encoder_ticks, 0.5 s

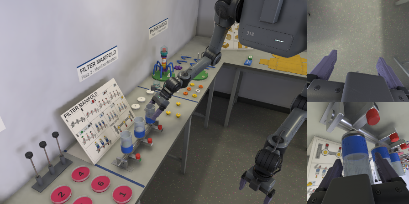R joints -17 17 -2 103 5 -46 -156, 463 -358 132, 65 -18 -74, 28 96 0, 77. L joints 2 0 4 84 5 -85 -8, 437 275 61, 0 0 -100, 0 -100 0, 94. Torso joints 625. Base. Camera 1116 437 904, -54 -63 -56, -76 65 0
1849,2239,2022,3224,2105,1523,273,77,2067,2045,2089,3001,2100,1076,1955,94,625,0,0,2048

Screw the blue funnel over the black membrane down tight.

2134,2055,2313,3052,1659,979,272,67,2064,2045,2088,3004,2100,1076,1956,94,625,0,0,2048
